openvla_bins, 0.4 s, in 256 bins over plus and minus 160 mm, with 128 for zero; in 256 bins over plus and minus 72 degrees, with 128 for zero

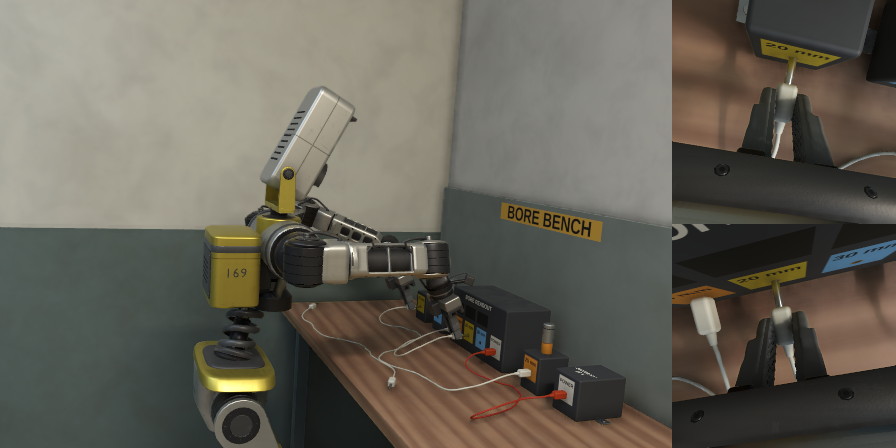R 331 302 1739, 35 90 25, 31 14 -94, 15. L 238 260 2026, 35 91 24, 30 14 -94, 15. Base. Camera 560, 6 -99 -13

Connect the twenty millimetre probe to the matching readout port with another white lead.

133 128 130 128 128 128 1 133 128 130 128 128 128 1 128 128 128
